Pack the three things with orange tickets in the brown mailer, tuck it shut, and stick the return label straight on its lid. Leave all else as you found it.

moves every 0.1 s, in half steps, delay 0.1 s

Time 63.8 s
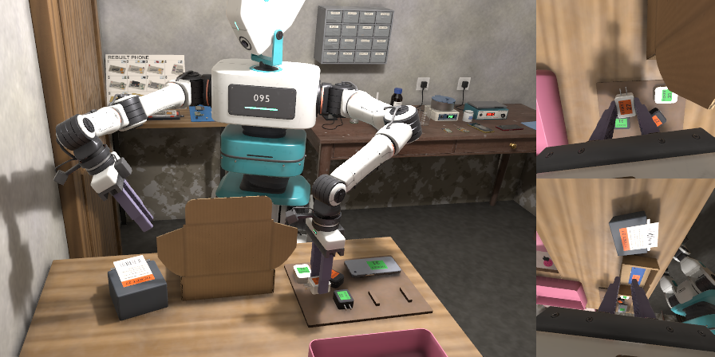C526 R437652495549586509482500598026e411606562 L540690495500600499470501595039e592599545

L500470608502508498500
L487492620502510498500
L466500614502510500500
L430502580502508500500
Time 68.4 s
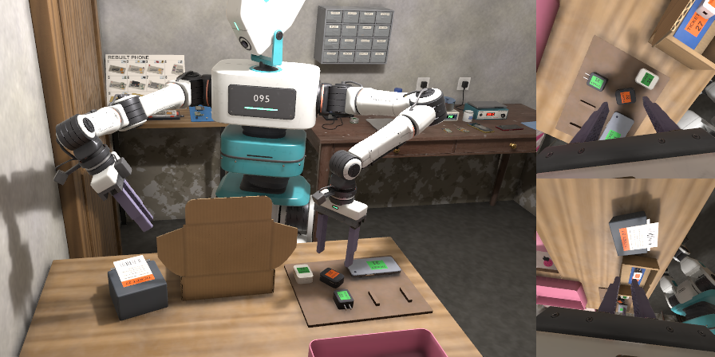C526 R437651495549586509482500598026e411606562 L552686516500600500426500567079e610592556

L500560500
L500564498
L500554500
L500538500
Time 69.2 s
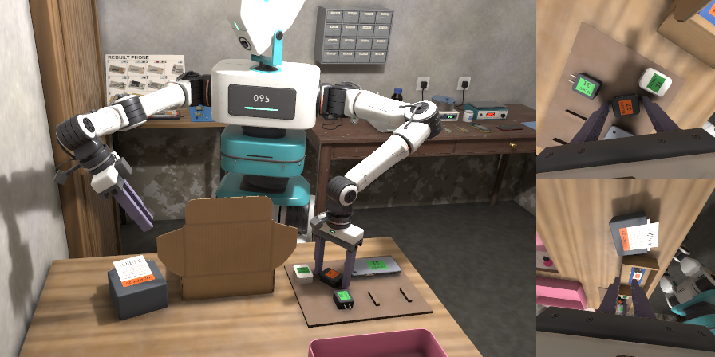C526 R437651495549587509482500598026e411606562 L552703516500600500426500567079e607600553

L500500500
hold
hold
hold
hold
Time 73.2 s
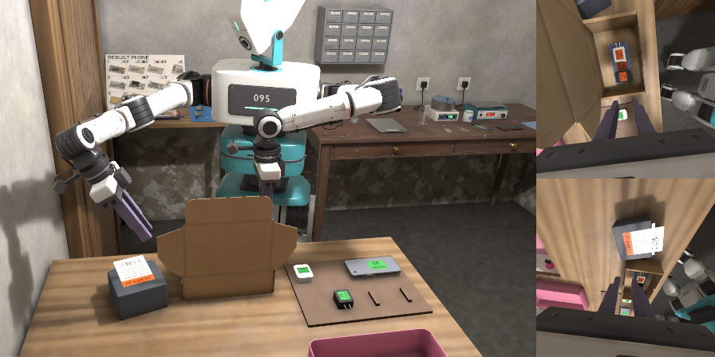C526 R436656491549587508484500599026e416605560 L508662525503600500483501599030e577581544

L556442454504500493500e524484513
L537466418503500495500
L514492411501500494500
L497508424
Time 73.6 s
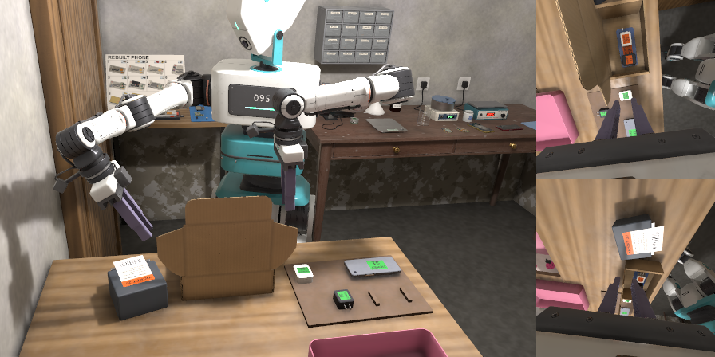C526 R436656492549587508484501599026e416605560 L520649516507600501483500599026e583577548

L495510456
hold
hold
L500500498
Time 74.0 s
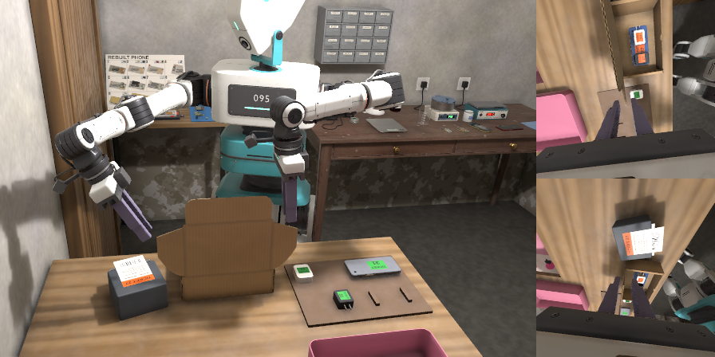C526 R436656491549587508484500599026e416605560 L520650506509600502483500599026e578579545

R502502500 L498504498
R510516500 L500522498
R518530502500498498500 L502542498
R524538503 L504550499
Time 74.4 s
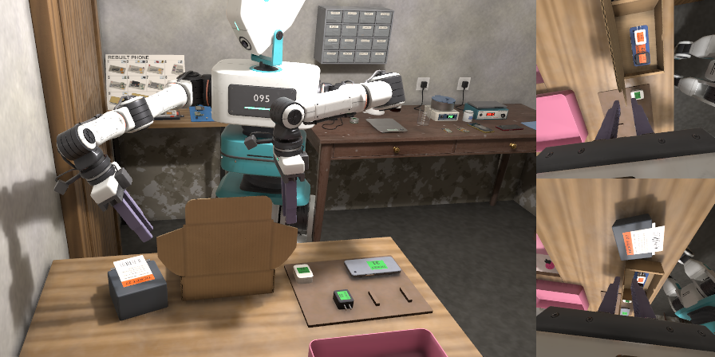C526 R437657492549587508484501599026e415607560 L520652506509600501483501599026e578580545

R526540503 L504548499
R524540505 L504528501
R520536504
R512522502 L500500500
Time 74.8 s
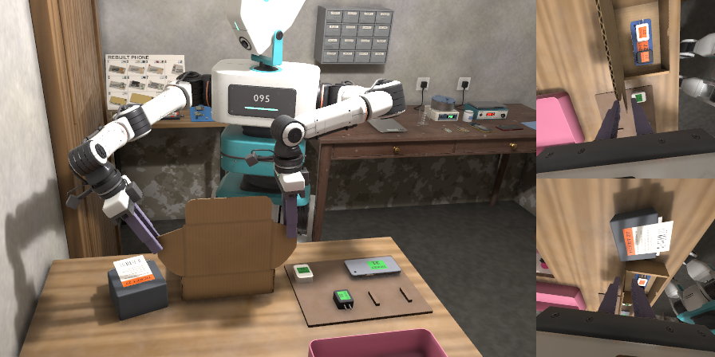C526 R443666492549587508483500598026e413613562 L521661506509600501483500599026e579584544

hold
hold
R500500500502500500474 L500500500502500500474
hold
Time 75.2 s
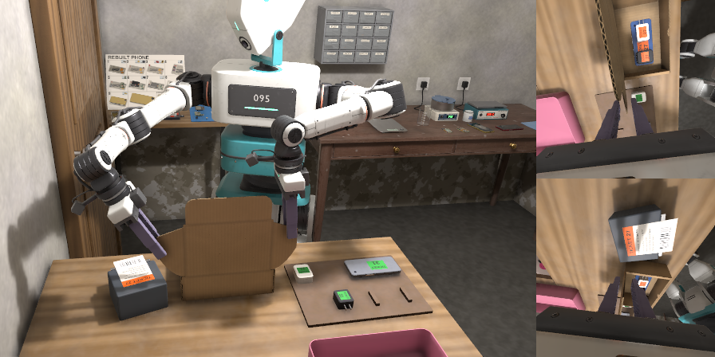C526 R444669493550586508483500599026e413616562 L521661506509600501483501599026e579584544

R500500500500500500500
hold
hold
hold
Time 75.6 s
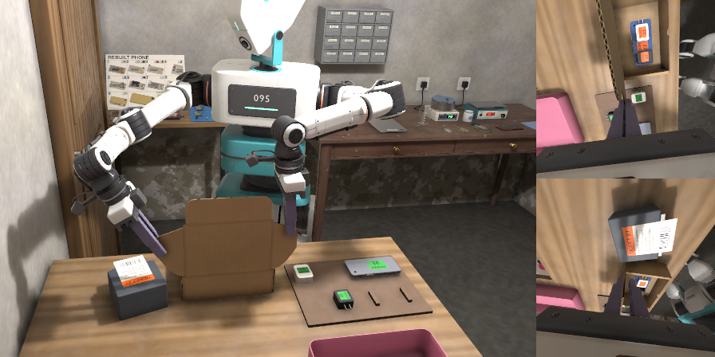C526 R444669493549587509483500599004e413615562 L521661505508600502483500599002e579584544

hold
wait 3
Re504510501
Re508518502
hold
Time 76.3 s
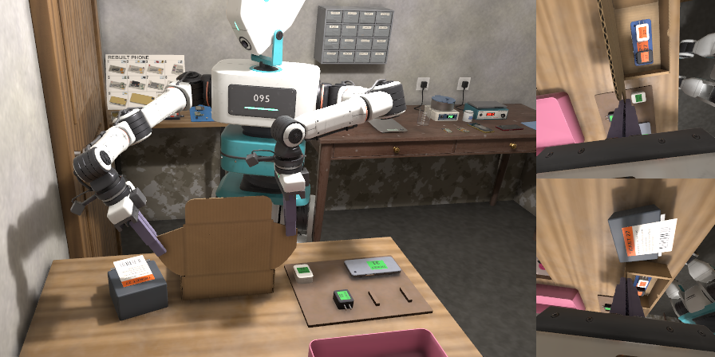C526 R444669493549587509483500599002e413616562 L521661506508600502483500599002e579584544

Re508512500
hold
hold
hold
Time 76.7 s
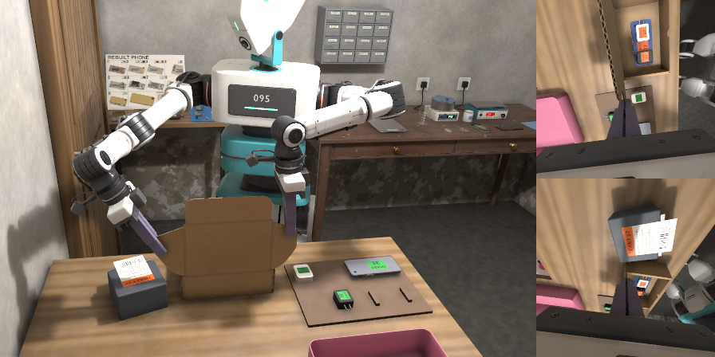C526 R444669493549586509483500599002e415619561 L521661506508600502483500599002e579584544

R501500506500516500500 L497500505500484500500
R499500514500534500500 L495500513500466500500
R500500520498542500500 L492500517498458500500
R502500521498546500500 L492500517498454500500
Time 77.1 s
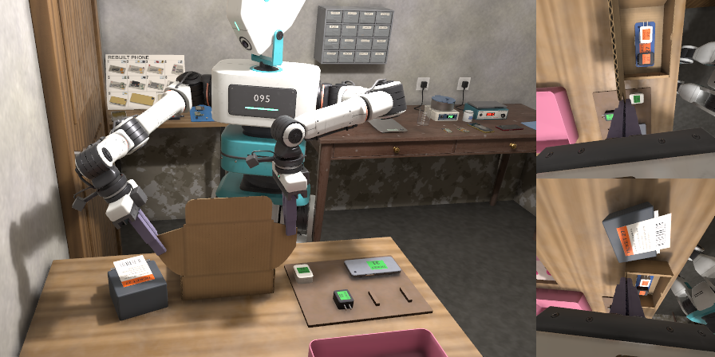C526 R444669494550587502496500600002e408625566 L521661507508600503471500596002e579584544

R506500522500548498500 L490500516500450500500e495488503
R508500522500548498500 L489500516500448500500e493488503
R510502522498550498500 L487500516500448500500e495490503
R512502521498550498500 L487500516498450502500
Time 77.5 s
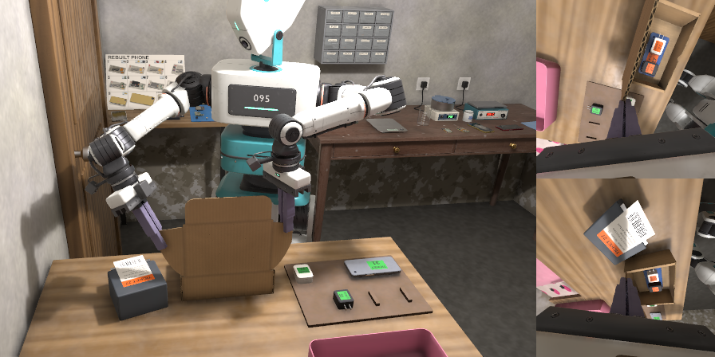C526 R444669499547586483532501595002e395635579 L518661510507600504438501579002e578582544

R514502519496548497500 L485502513496450501500
R517502518496548497500 L483502511496450501500
R517504516495548497500 L482502510494450501500
R518504514493546494500 L482504510491450502500
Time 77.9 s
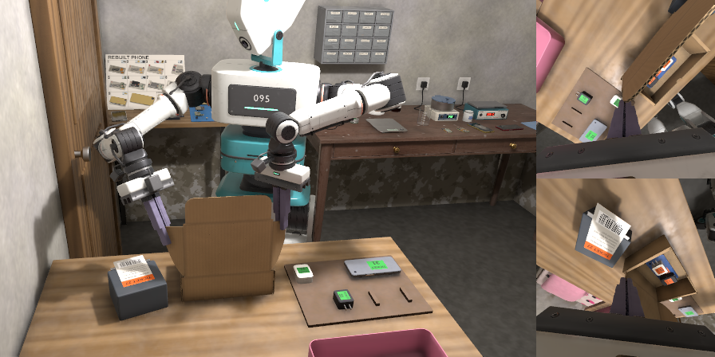C526 R447669503538585464566503575002e389641589 L515662514505600503414503550002e577580545

R520506514491546494500 L480504508489452502500
R520508512489546494500 L480506508487452503500
R520510510486544491500 L480508508483454505500
R521512508482542488500 L480512506479456504500e485470511
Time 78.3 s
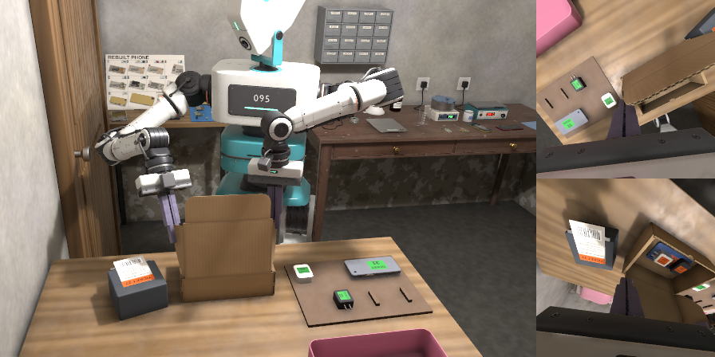C526 R451671506525580446589504546002e389646595 L511663516504600497401504515002e576577546

R519516508476540487500 L482516507473458505500
R517520506471534484500 L484520509466464505500
R512526500464522484500 L490528510459476502500
R506532499458510487500 L494534511454488497500
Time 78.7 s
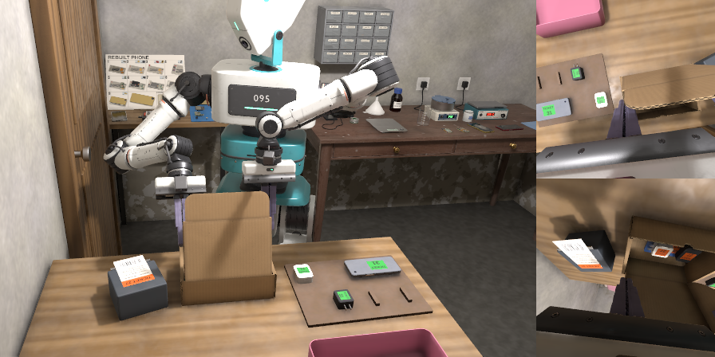C526 R454674508512566426599500516002e393657603 L507666518504597477401500483002e571570549

R502532498455502491500 L496538509454496495500
R500530498460500494500 L496536507458500493500
R502518498476500497500 L497522504474500497500
R502506500492500500500 L498508500
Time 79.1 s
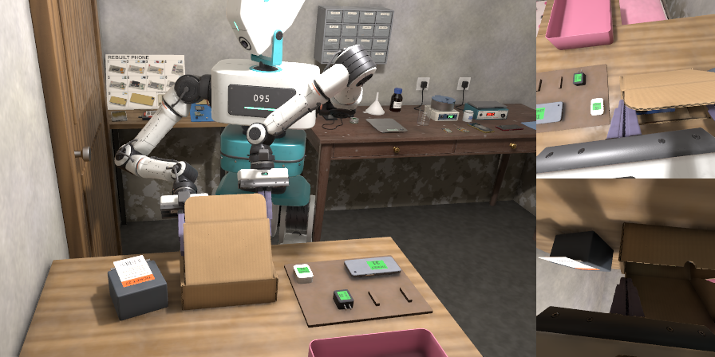C526 R455681507513538408599496513002e395666623 L506674520509584447402498479002e555566551

hold
hold
L500500498498500500514
hold
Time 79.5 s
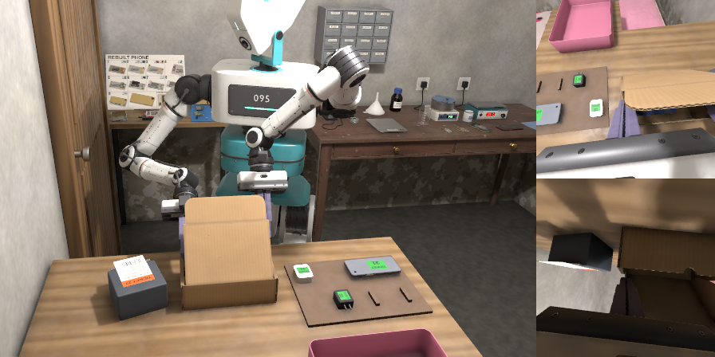C526 R455682508513534407599496512002e396667625 L506675520509582444402497479002e553567551

hold
R500500498 L498500498
hold
hold
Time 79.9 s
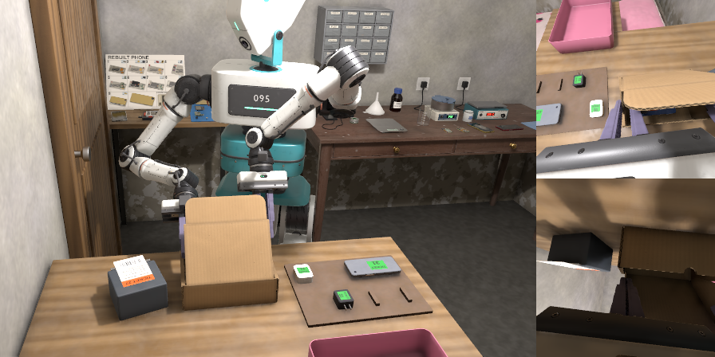C526 R455682508513535407599496513002e396667625 L506675520509582443402497479016e553567551

L500498500
L503480515
L508454532502504500514
L532446533507522495500
